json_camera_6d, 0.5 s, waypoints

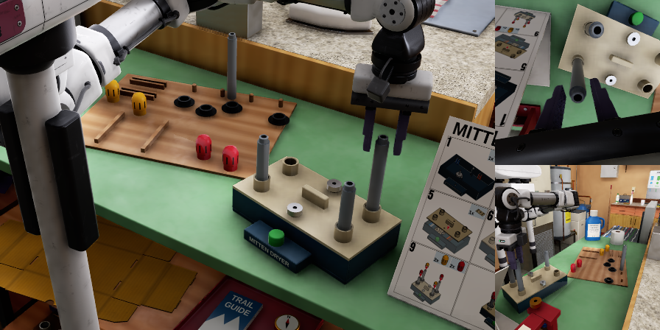R 208 -33 1061, -2 83 56, -98 -14 16, 35. Base. Camera 768, 2 -83 -56
{"arm": {"position": [0.208, -0.033, 1.061], "rotation": [-0.214, 0.539, -0.815, -0.977, -0.138, 0.165], "gripper": 0.035}, "base": [0.000, 0.000, 0.000]}

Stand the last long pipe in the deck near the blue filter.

{"arm": {"position": [0.172, -0.113, 1.103], "rotation": [-0.215, 0.539, -0.814, -0.976, -0.138, 0.166], "gripper": 0.035}, "base": [0.000, 0.000, 0.000]}
